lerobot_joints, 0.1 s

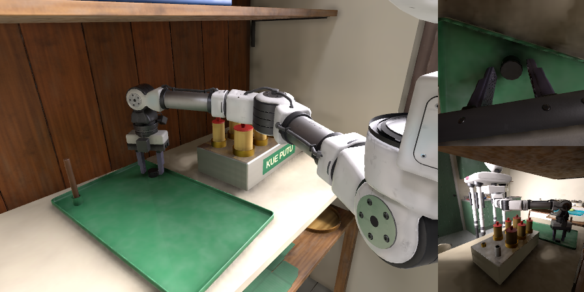R joints 24 94 -90 62 94 -92 -97, 888 76 25, 0 0 -100, -71 -71 0, 46. Torso joints 527. Base. Camera 154 345 420, 75 -53 -40, -59 -81 -3
{"j1.pos": 24.2, "j2.pos": 94.2, "j3.pos": -90.1, "j4.pos": 61.8, "j5.pos": 93.6, "j6.pos": -92.2, "j7.pos": -97.5, "grip.pos": 42, "t1.pos": 527.4, "forward.pos": 0.0, "left.pos": 0.0, "turn_left.pos": 0.0}

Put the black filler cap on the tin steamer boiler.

{"j1.pos": 24.2, "j2.pos": 94.2, "j3.pos": -90.0, "j4.pos": 61.8, "j5.pos": 93.6, "j6.pos": -92.2, "j7.pos": -97.5, "grip.pos": 7, "t1.pos": 527.4, "forward.pos": 0.0, "left.pos": 0.0, "turn_left.pos": 0.0}
